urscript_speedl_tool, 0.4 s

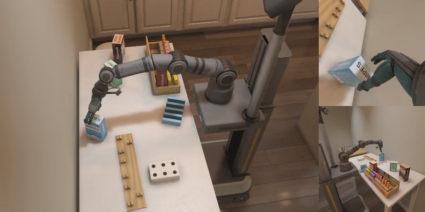R -301 1213 973, -24 96 10, -39 0 -92, 74, tips 13 -4 104, 18 82 105, 3 82 106. Base. Camera 1373, 0 76 65, 100 -1 0

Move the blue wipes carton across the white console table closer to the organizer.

speedl(in_tool([0.006, 0.000, 0.024, 0.00, 0.00, -0.01]), a=5)
rq_move(22)
set_thumb([0.000, 0.000, 0.000])
set_index([0.000, 0.000, 0.000])
set_middle([0.000, 0.000, 0.000])
set_base([0.000, 0.000, 0.000])
